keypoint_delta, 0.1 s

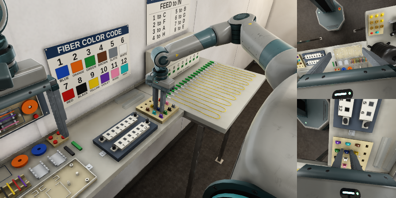R 51 592 792, 0 100 0, -77 0 64, 27. L -230 310 278, 0 100 0, -65 0 -76, 128. Base. Camera 627, 0 56 83, 100 0 0

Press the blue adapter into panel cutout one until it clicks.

R500500500480501517521501483 L500500500 B500500500
